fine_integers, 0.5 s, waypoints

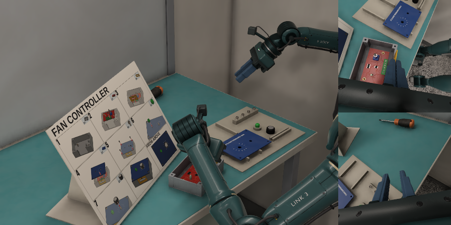R 523 -317 970, 63 31 -71, 44 -90 -1, 24. L 447 112 934, -4 -64 -77, -100 7 0, 1. Base. Camera -11 1272 1783, 39 -78 -49, -90 -44 -2
52338,-31671,97035,-26810,-6106,-11088,2370,44700,11151,93372,17490,-18693,6362,78,0,0,0

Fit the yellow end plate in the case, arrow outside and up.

52325,-31660,97044,-26808,-6106,-11088,2370,44528,10994,92774,17805,-19018,5945,15,-17,9,-1
